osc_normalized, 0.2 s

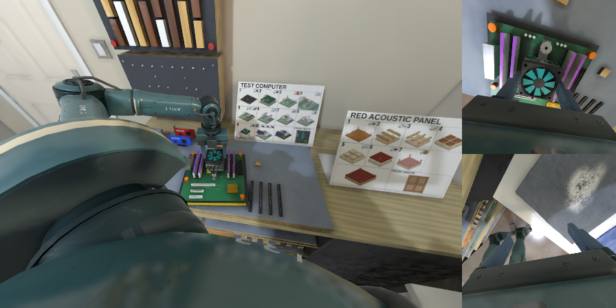R 360 -382 216, 0 0 -100, 0 -100 0, 110. L 347 426 106, 0 0 -100, 73 -69 1, 69. Base. Head 46 44. Camera 84 57 549, 50 52 -70, 72 -69 0

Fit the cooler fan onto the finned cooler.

[0.000, 0.000, 0.000, 0.000, 0.000, 0.000, -1.00, 0.000, 0.000, -0.019, 0.000, 0.000, 0.000, -0.07, 0.000, 0.000, 0.000, 0.000, 0.000]
